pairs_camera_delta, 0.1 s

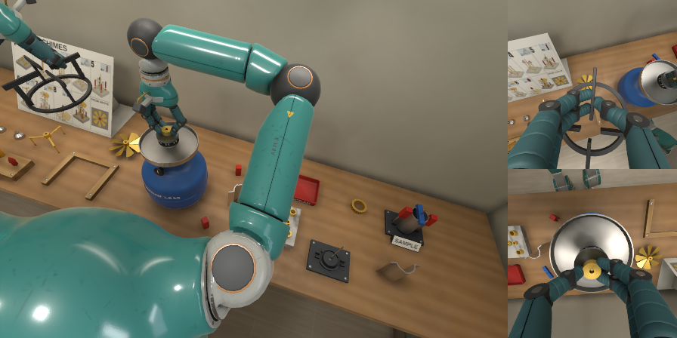R -232 -109 673, -12 60 79, -95 -31 9, 16, tips 0 -20 145, 12 14 147, -12 13 146. L -468 -256 606, 16 25 96, 82 51 -27, 0, tips 0 8 145, 12 -7 146, -12 -7 146. Camera 1502, 11 -61 -79

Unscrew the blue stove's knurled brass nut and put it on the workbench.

R: position x=+1 y=+2 z=-1 rotation rx=+2.9 ry=-16.7 rz=-22.3 grip=-15 thumb thumb_x=+0 thumb_y=+10 thumb_z=-4 index index_x=+0 index_y=-12 index_z=-4 middle middle_x=+0 middle_y=-10 middle_z=-4 | L: position x=+0 y=+0 z=-2 rotation rx=-0.2 ry=-0.1 rz=+0.1 thumb thumb_x=+0 thumb_y=-32 thumb_z=-21 index index_x=+0 index_y=+28 index_z=-16 middle middle_x=+0 middle_y=+34 middle_z=-25
